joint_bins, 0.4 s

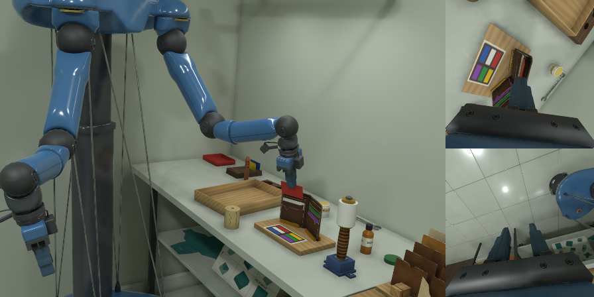R joints 48 33 65 13 -105 -108, 461 -574 907, 8 23 -97, -88 47 4, 38. L joints -3 34 72 -21 -107 -2, 626 267 963, -1 34 -94, -2 94 34, 0. Torso joints 737. Base. Camera 1382 -1146 1464, -58 78 -24, 79 61 6

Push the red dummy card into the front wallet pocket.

128 128 128 128 128 128 104 129 128 127 128 129 127 0 128 128 128 128
